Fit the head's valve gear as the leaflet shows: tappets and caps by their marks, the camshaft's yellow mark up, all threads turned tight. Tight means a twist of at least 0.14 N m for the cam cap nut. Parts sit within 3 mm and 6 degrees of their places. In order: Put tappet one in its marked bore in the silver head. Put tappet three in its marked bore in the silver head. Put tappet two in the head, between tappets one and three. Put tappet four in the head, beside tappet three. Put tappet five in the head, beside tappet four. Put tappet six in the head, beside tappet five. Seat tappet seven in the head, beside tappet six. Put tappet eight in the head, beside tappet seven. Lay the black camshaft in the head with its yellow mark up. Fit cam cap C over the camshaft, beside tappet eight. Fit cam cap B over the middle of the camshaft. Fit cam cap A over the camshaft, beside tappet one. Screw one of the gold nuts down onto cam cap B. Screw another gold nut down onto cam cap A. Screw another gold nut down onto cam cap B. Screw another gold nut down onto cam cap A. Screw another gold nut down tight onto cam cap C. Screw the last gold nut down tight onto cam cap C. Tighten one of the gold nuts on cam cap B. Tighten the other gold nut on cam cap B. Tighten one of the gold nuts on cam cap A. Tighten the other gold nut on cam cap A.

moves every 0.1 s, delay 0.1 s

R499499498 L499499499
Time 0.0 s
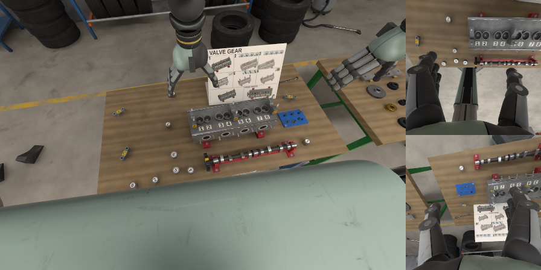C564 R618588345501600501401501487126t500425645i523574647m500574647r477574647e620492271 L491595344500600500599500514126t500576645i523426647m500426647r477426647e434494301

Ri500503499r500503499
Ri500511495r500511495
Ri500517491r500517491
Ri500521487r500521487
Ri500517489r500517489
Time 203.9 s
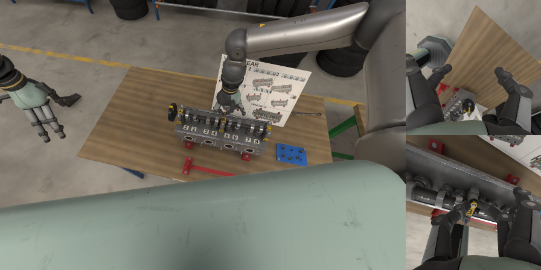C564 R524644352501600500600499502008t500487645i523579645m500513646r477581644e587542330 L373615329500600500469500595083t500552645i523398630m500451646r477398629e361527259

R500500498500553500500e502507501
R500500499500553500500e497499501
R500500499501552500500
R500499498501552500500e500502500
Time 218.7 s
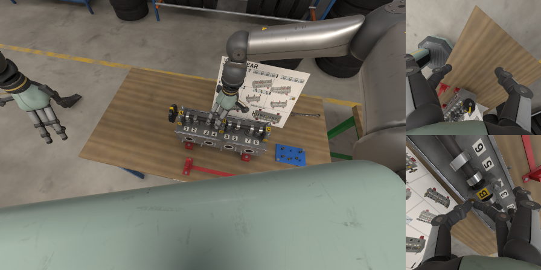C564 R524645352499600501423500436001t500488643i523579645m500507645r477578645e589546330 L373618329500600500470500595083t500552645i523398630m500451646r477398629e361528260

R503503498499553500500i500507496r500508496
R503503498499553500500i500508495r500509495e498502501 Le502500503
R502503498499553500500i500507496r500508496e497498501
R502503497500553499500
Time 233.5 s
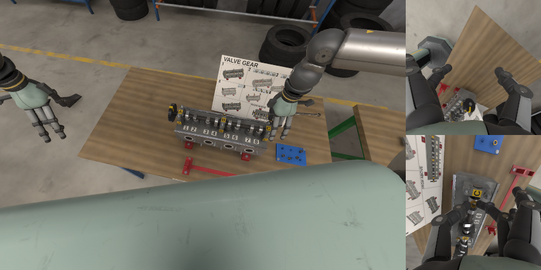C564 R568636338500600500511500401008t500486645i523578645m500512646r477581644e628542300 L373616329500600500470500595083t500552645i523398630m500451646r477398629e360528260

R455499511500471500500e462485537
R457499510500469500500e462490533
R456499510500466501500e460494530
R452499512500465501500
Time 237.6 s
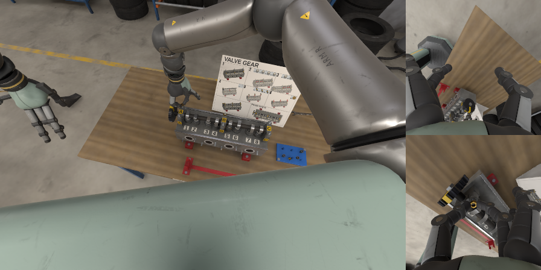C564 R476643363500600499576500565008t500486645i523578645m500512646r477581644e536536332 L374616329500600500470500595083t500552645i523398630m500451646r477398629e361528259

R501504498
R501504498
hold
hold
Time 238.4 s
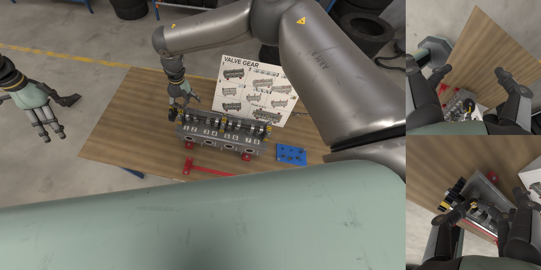C564 R476645363501600500587499550008t500487645i523578645m500513646r477581644e535539332 L373616329500600500470500595083t500552645i523398630m500451646r477398629e361528259

R500500497501553500500
R500499498501554500500
R500500498500555500500e498507500
R500500498500556500500e497504500
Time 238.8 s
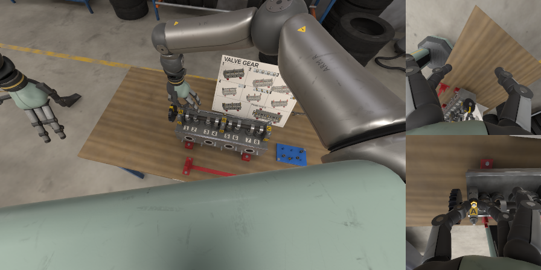C564 R476645363500600500597499474008t500487645i523578645m500513646r477581644e537545332 L373616329500600500470500595083t500552645i523398630m500451646r477398629e361528259

R500499498501555500500e498504500
R501499497501554500500e497502499 Le501500502
R501499498500554500500e497499500
R501499498500554500500e497503500
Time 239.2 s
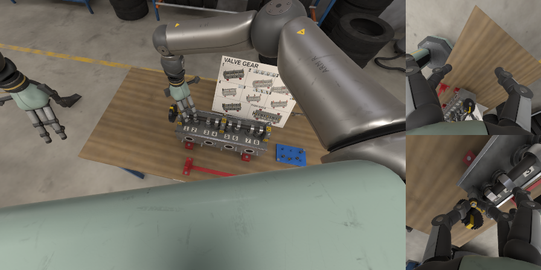C564 R476645363500600500546500411008t500486645i523578645m500513646r477581644e537545333 L373617329500600500470500595083t500552645i523398630m500451646r477398629e361527259

R501499498500554499500e496501499 Le501499503
R501500498500551499500t500505498m500493498e494501499
R501499497500539500500t500502499m500498499
R501499498500525500500t500501500m500501501
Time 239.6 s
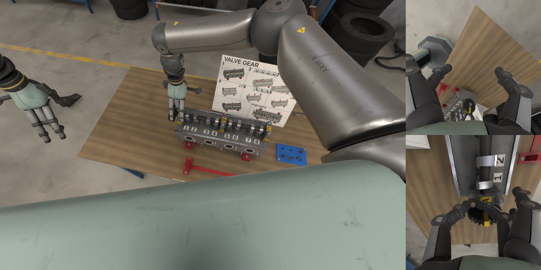C564 R476644363501600499472500404009t500485645i523578645m500512646r477581644e537545333 L373616329500600500470500595083t500552645i523398630m500451646r477398629e361528259

R501499498500512500500t500501500m500502500
Rt500500499m500502500
Rt500500499m500502500
Rt500498499m500504500
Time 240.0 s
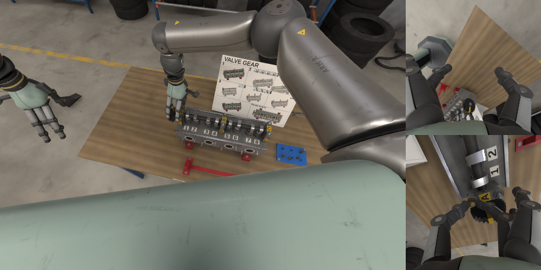C564 R476645362500600499457500410012t500483646i523578645m500513646r477581644e537546333 L373616329500600500470500595083t500552645i523398630m500451646r477398629e361527259

Rt500498499m500503500
hold
R502499499500499500500
R503497500501492501500
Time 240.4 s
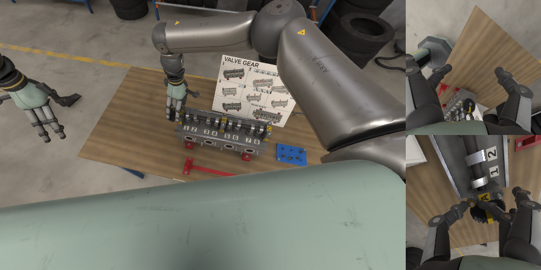C564 R476645362501600499457500410017t500481645i523578645m500516646r477581644e538547333 L374616329500600500470500595083t500552645i523398630m500451646r477398629e361527259

R503496501501483501500
R503496500500469500500i500510495r500509495
R502498499500456500500i500514492m500501500r500515490e493485498
R502499499500450501500i500518490r500515490
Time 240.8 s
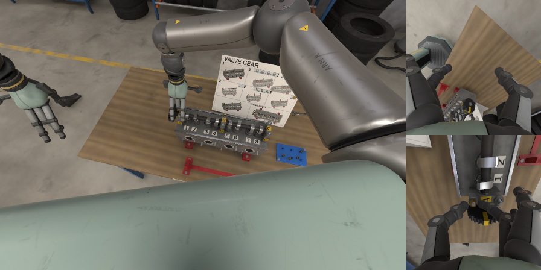C564 R476644363500600500491500400017t500481644i523582643m500517646r477585642e538544333 L373616329500600500470500595083t500552645i523398630m500451646r477398629e361528259

R501499499500449500500i500516490r500512491
R501499499500449500500i500511492r500509493
R502499499500449500500i500506495
R502499499500449501500
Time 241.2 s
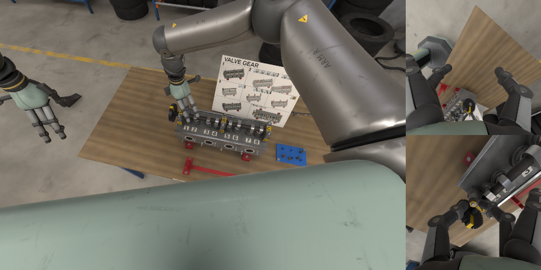C564 R476644363500600500563500422018t500481644i523600632m500517646r477600632e536538332 L374616329500600500470500595083t500552645i523398630m500451646r477398629e361528259

R502499498499450501500i500502498r500502498
R502499499500449500500e493495497
R501499499500449500500e497501499
R501499499500450500500r500502498e498504500
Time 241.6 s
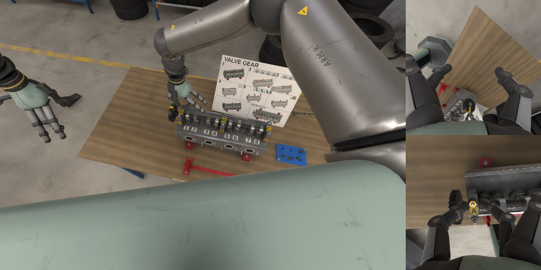C564 R476644363500600500600500497018t500481644i523602630m500517646r477601631e534533331 L374616329500600500470500595083t500552645i523398630m500451646r477398629e361528259

R502499499500450500500e497500499
R502500499500449501500e497499499
R501499499499451501500t500501500m500499500r500502498e498503500
R501500499500463500500t500504500m500496500
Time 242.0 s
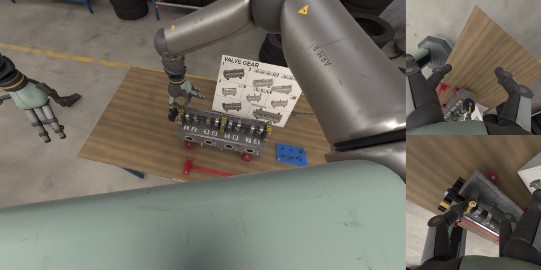C564 R476644363500600500580500559018t500481644i523602629m500517646r477601631e534532330 L374616329500600500470500595083t500552645i523398630m500451646r477398629e361528259

R501502498500477500500
R501501498500488500500t500504500m500496500
Rt500504500m500496500
Rt500501500m500498499
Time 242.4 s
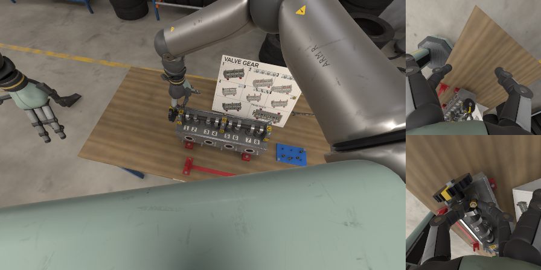C564 R476644363500600500559500581012t500484645i523602629m500514647r477600631e533532330 L374616329500600500470500595083t500552645i523398630m500451646r477398629e361528259

R502499499500502500500t500504499i500498502m500492497r500501499
R502500499500508500500t500508497i500494505m500486494r500497502
R501500499500517500500t500509496m500485493r500494505
R501499499500531500500t500511496i500494505m500485494r500493505
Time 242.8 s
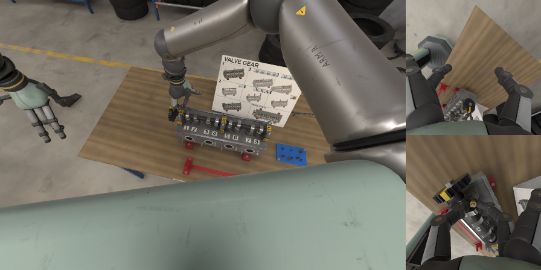C564 R476645363500600500565500576009t500485645i523599632m500512646r477597634e533532330 L374616329500600500470500595083t500552645i523398630m500451646r477398629e361528259

R501499499501543500500i500494505r500495503
R501499499501550500500t500510496i500493505r500496503
R501499499500551500500i500493505r500494504
R501499499500550500500r500493504
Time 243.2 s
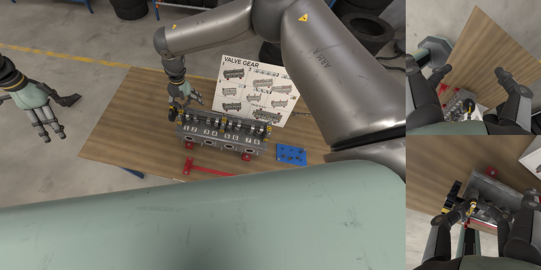C564 R476645363500600500598500521008t500486644i523592638m500512646r477591639e536537332 L374616329500600500470500595083t500552645i523398630m500451646r477398629e361528259

R501499500501550500500i500494503r500497502
R501499499501550500500r500498501
R501498499500550500500i500496502r500498501e500511501
R501498499500550500500i500494503r500499501e498507500
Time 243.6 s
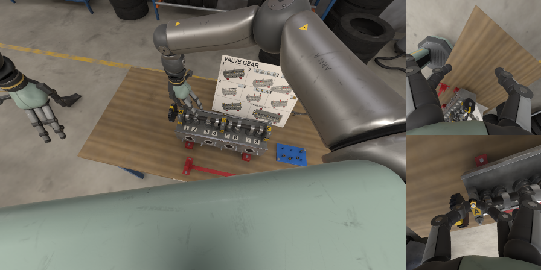C564 R476645363500600500586500448008t500486644i523585642m500512646r477586642e538544333 L374616329500600500470500595083t500552645i523398630m500451646r477398629e361528259

R501499499500551500500i500494503r500498501e497501500
R501499499500550500500e497502500
R501498499501550500500i500496502r500502499e498501500
R502499499501550500500r500500499e498500500
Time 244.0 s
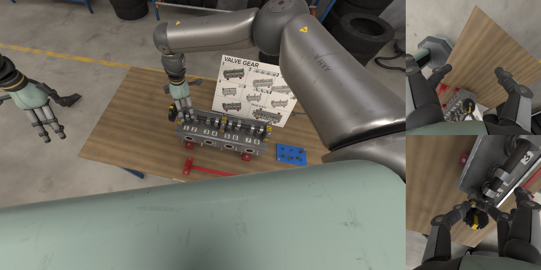C564 R476645363500600500527500404008t500486644i523580644m500512646r477583643e538545333 L373616329500600500470500595083t500552645i523398630m500451646r477398629e361527259

R502499499500548500500t500507497i500499500m500489495r500499500e497501499
R501499499500538500500t500502499i500501500m500496499
R501499499500525500500t500499500i500502499m500501500e496501499
R502498499500512500500
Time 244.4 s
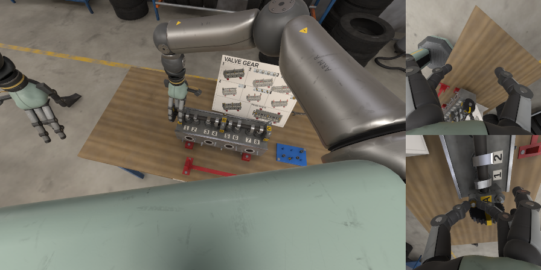C564 R476645363500600500462500407010t500485644i523579645m500513646r477583643e538545333 L374616329500600500470500595083t500552645i523398630m500451646r477398629e361528259

Rt500499500
Rt500499500m500500499
Rt500497500m500502500
Rt500497500m500502500
Rt500498500m500502500
R501499499500499500500i500509495r500508495
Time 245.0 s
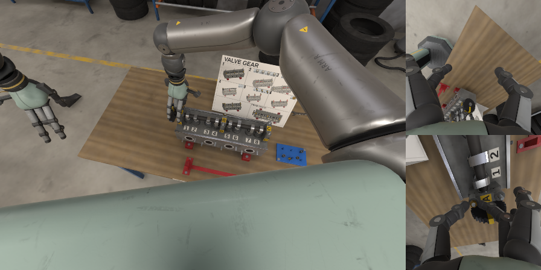C564 R476645363500600500459500409015t500483645i523580644m500516646r477583643e538545333 L374616329500600500470500595083t500552645i523398630m500451646r477398629e361528259

R501498499500492500500t500499500i500514492m500501500r500513492
R500497498500483500500i500514492m500501500r500513491
R500498498500468501500t500499500i500513491r500512491
R501499499500455501500i500510492r500508493
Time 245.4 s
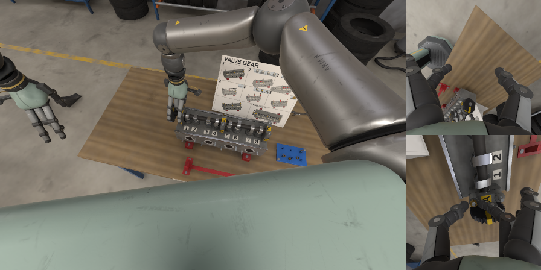C564 R476644363500600500471500404017t500482645i523591638m500517646r477593637e538544333 L373616329500600500470500595083t500552645i523398630m500451646r477398629e361528259

R502499499500449500500i500508494r500506495
R502499498500448500500
R502499499500448500500
R502499499500448500500r500501499e489485495
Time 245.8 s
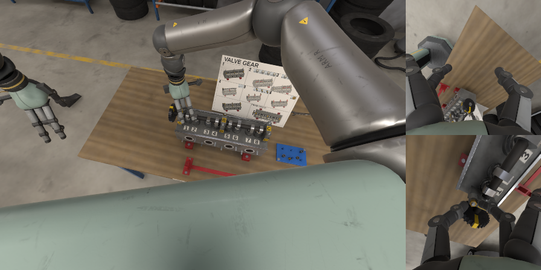C564 R476644363500600500542500409018t500481645i523602630m500517646r477601630e536539332 L373616329500600500470500595083t500552645i523398630m500451646r477398629e361528259

R502499499499448500500i500502498
R501499499499448501500e494493497
R501499499500449501500e499502500
R502499499500449501500e498503500
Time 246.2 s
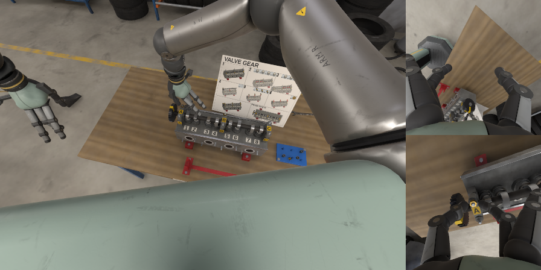C564 R476644363500600499594500466018t500481645i523601631m500517646r477602629e533533330 L374616329500600500470500595083t500552645i523398630m500451646r477398629e361528259

R502499499500448500500e497501499
R502499499500447500500e496501499
R501500498500448500500e499502500
R501499499500451501500t500501500i500502498m500499500
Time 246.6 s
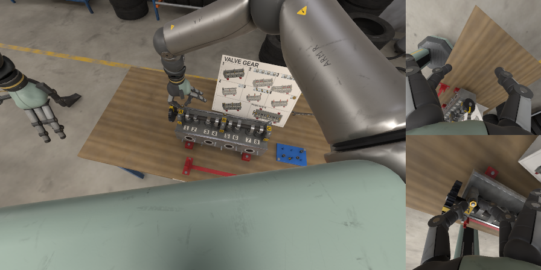C564 R476644363500600500591500542018t500481645i523601631m500517646r477602629e533533330 L374616329500600500470500595083t500552645i523398630m500451646r477398629e361527259

R502501499500462501500t500504500m500496500
R501501499500475500500
R501501499500488500500t500504500m500496500
Rt500504500m500496500
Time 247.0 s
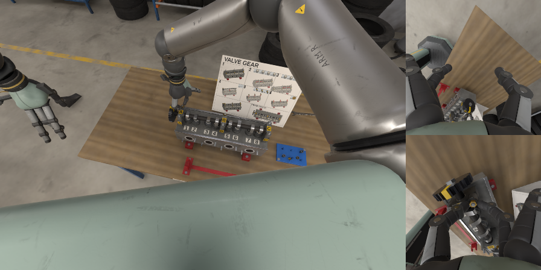C564 R476645363500600500553500585013t500483645i523600631m500515646r477602629e532531330 L373616329500600500470500595083t500552645i523398630m500451646r477398629e361528259

Rt500502499i500502498m500497499
R501499499500501500500t500505498i500500499m500491497r500498502
R501499499500508500500t500509496i500497503m500486493r500495504
R501499499500517500500t500510496i500494505m500485493r500494505
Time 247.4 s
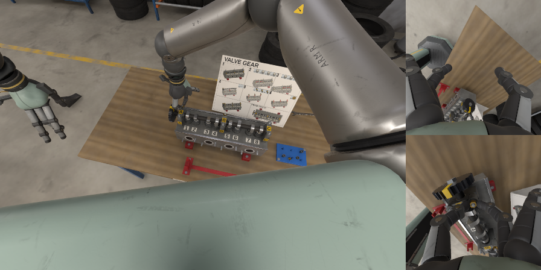C564 R476645363500600500551500586011t500485645i523600632m500513647r477602629e532531330 L374616329500600500470500595083t500552645i523398630m500451646r477398629e361528259

R501499499500532500500t500510496i500494505m500485493r500494505
R501499499501545500500i500494505m500486494r500494505
R501499498501551500500i500495504r500493505
R501499499500552500500r500493504
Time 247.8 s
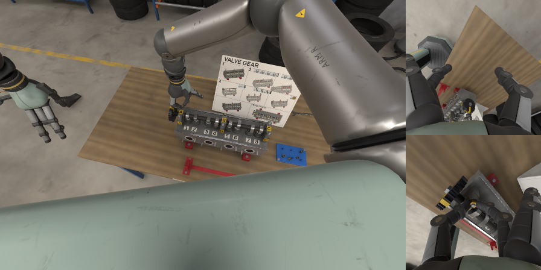C564 R476645363500600500584500555008t500486644i523593637m500512646r477595635e534535331 L374616329500600500470500595083t500552645i523398630m500451646r477398629e361528259

R501499499500553500500i500498501r500493504
R500499498500553500500r500493504
R500498499500552500500i500498501r500493504
R500498499500552500500i500496502r500494503
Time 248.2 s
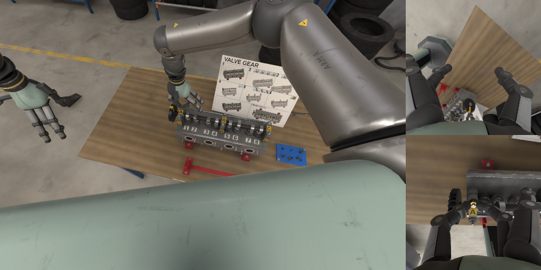C564 R476645363500600500598500479008t500486644i523589640m500512646r477587640e537541332 L373616329500600500470500595083t500552645i523398630m500451646r477398629e361528259

R500499499500552499500i500495503m500485494r500494503e498510501
R501499499500552499500r500495503e496504500
R501498499501552500500i500496502e497501499
R501499499501553500500e497500499 Le501497503
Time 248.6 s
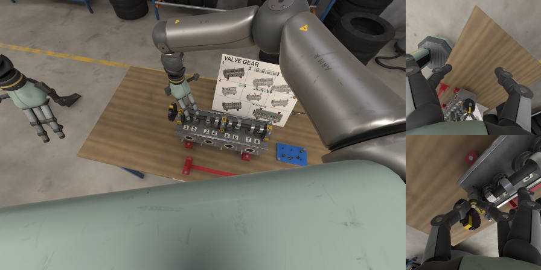C564 R476644363500600499555499416008t500487644i523585642m500512646r477580644e538544333 L373615329500600500470500595083t500552645i523398630m500451646r477398629e361527259

R501500499500553500500e497502500
R501501499500550500500t500504499m500489496e497503499
R501501499500538500500t500501500m500497499
R502503499500524499500t500498501i500501500m500504502r500501500
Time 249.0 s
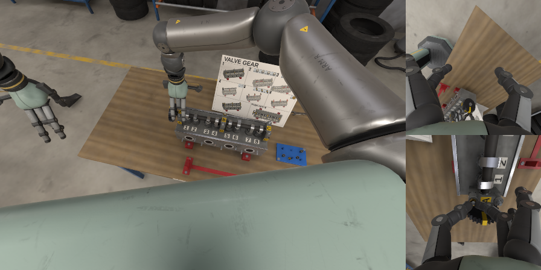C564 R476644363499600500480500402001t500490643i523582644m500508644r477578645e538545333 L373616329500600500470500595083t500552645i523398630m500451646r477398629e361528260

R503503499499512500500m500505502
R502503499500504500500t500498500
Rt500497500m500505501
R502502498t500496500m500504500
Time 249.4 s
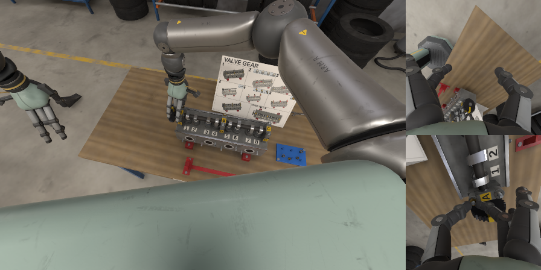C564 R476645363500600500458500409007t500488643i523583643m500513646r477579645e538547333 L373617329500600500470500595083t500552645i523398630m500451646r477398629e361528259

Rt500496500m500503500
Rt500497500
R502499498500498500500
R502497498500492500500i500506496r500507496
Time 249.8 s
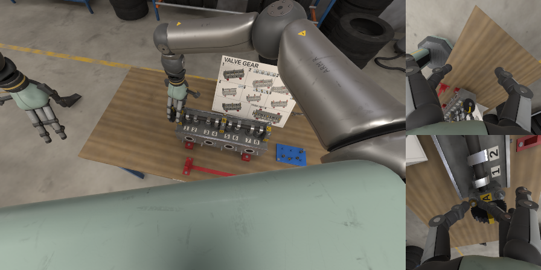C564 R476645363500600500458500409014t500484643i523583644m500516646r477579645e538547333 L374617329500600500470500595083t500552645i523398630m500451646r477398629e361528259

R502496499500483500500t500498501i500513491r500515491e496490500
R502497499500469500500i500514491m500501500r500516490
R502498498499457500500t500498501i500512492r500515489
R502499498499452500500i500509493r500510492
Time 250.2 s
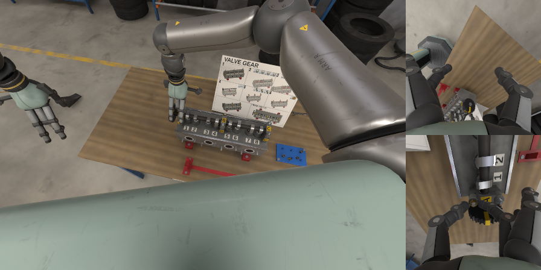C564 R476644363500600500484500401016t500482644i523593637m500517646r477591638e538543333 L373616329500600500470500595083t500552645i523398630m500451646r477398629e361528259

R502499499500450501500r500507494
R501499499500450501500i500504497
R502499499500450500500r500503498
R502499499500450500500
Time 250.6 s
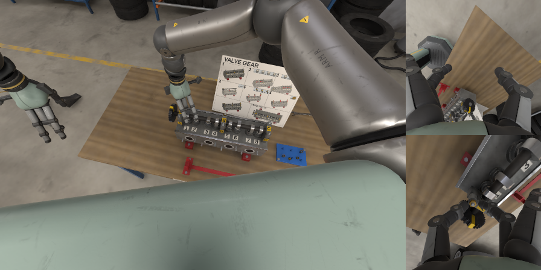C564 R476644363500600500555500416018t500481644i523601631m500517646r477601630e536538332 L374616329500600500470500595083t500552645i523398630m500451646r477398629e361528259

R501499499500450501500
R501499499500451501500e495497498
R502499499500451500500e497501499
R502500499499450500500e499504500
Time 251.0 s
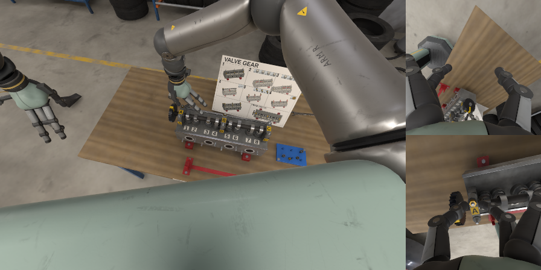C564 R476644363500600500597500476018t500481644i523602629m500517646r477603629e534533331 L374616329500600500470500595083t500552645i523398630m500451646r477398629e361528259

R501499499499450501500e498503500
R501499499500450501500e497499499
R501499499500452500500t500501500m500499500e497500499
R502501498500463500500t500504500m500496500
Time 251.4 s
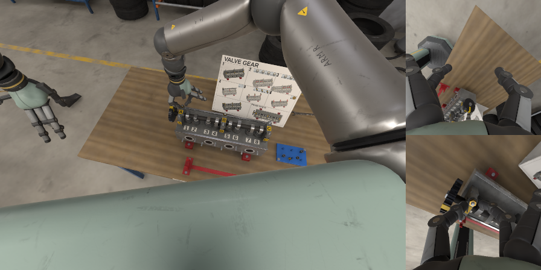C564 R476644363500600500587500549018t500481644i523602629m500517646r477603629e534533330 L374616329500600500470500595083t500552645i523398630m500451646r477398629e361527259

R502502498500477500500
R502501499500489500500m500496500
Rt500504500m500496500
Rt500501500m500498500
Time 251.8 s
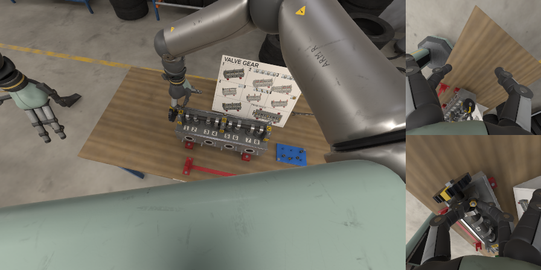C564 R476645363500600500562500579012t500484644i523602629m500514646r477603629e533532330 L374616329500600500470500595083t500552645i523398630m500451646r477398629e361527259

R501499499500501500500t500504499i500497502m500494498r500498502
R501499499500508500500t500506497i500494505m500489495r500494505
R501500499500517500500i500494505r500493506
R501499499500531500500t500508497i500494505m500488495r500493505
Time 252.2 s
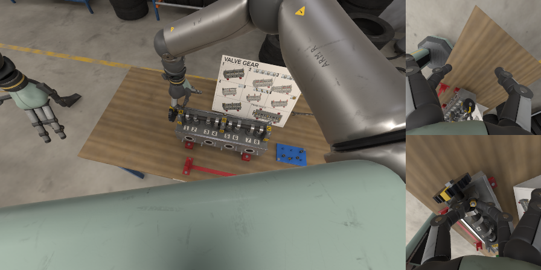C564 R476644363500600500565500576010t500485645i523600631m500513646r477601631e533533330 L374616329500600500470500595083t500552645i523398630m500451646r477398629e361527259

R500499499501543500500i500494505r500494505
R500499500501548500500t500509497i500493505m500487495r500493505
R501499500501549500500t500510496i500493504m500485494r500493504
R501499500501550500500i500493504r500494504
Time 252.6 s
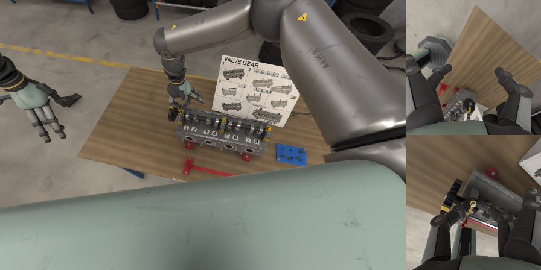C564 R476645363500600500596500528009t500486644i523593637m500512646r477593637e535537332 L373616329500600500470500595083t500552645i523398630m500451646r477398629e361527259

R501499500500550500500i500493504r500494503
R501500500500550500500i500493504r500493504
R501500500501550500500i500493504r500495503
R502500500501550499500t500505498m500490496r500495502e498508501
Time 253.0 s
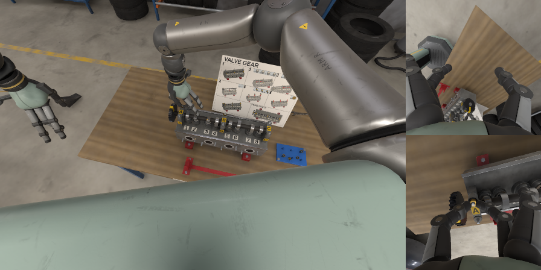C564 R476644363500600499589500455007t500487644i523584642m500512646r477585642e538544333 L373616329500600500470500595083t500552645i523398630m500451646r477398629e361527259

R502500500500549499500t500502500i500501499m500493498r500500499e495501500
R502501500500550500500i500505497r500504498e497500500
R503501500500550500500i500507496r500507496e498500499
R503501499500550499500t500503499i500507496r500507496e496502500
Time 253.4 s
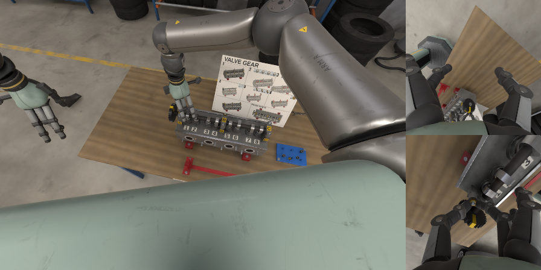C564 R476644363500600500535500406007t500487644i523582643m500512646r477583643e538545333 L374616329500600500470500595083t500552645i523398630m500451646r477398629e361527259

R503501499500547499500t500503499i500504498m500495498r500503498e496502500
R503501499500537500500t500501500i500499501m500498500r500499501
R503501499500524500500t500499500i500496502m500501500r500496502
R503501498500512499500m500501500
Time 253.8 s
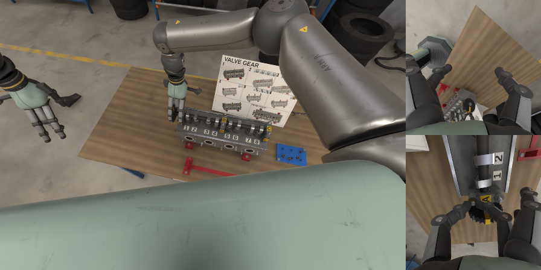C564 R476644363500600500469500405007t500487644i523588640m500512646r477588640e539545333 L374616329500600500470500595083t500552645i523398630m500451646r477398629e361527259

R503501498t500499500m500501500r500498501
Rt500499500m500501500
Rt500497500m500503500
hold
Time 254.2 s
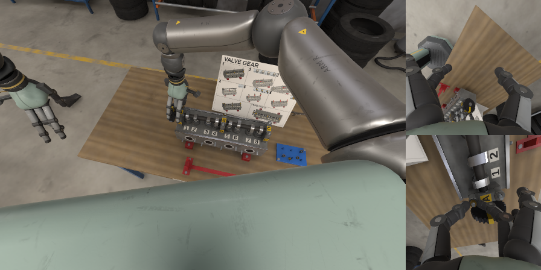C564 R476645363501600500459500409012t500484645i523584642m500515647r477585642e538546333 L374616329500600500470500595083t500552645i523398630m500451646r477398629e361527259

Rt500497499
R501499499500498501500t500499500i500502499r500502499
R501498499500492501500t500499500i500510494m500501500r500510494
R501497500501483501500i500512492r500512492
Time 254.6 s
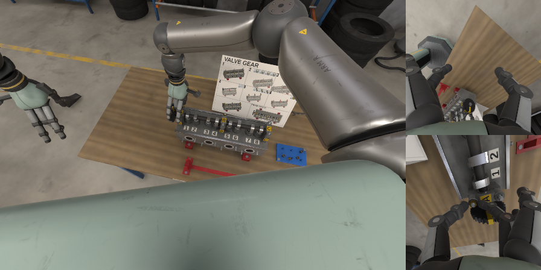C564 R476645363500600499462499408017t500482644i523585642m500517647r477586641e538546333 L374616329500600500470500595083t500552645i523398630m500451646r477398629e361527259

R501497499501469501500i500512492r500513491
R501498499500457500500t500499501i500510493r500509493
R501499499500451500500i500507495r500506495e491487497
R501499499500450500500i500504496
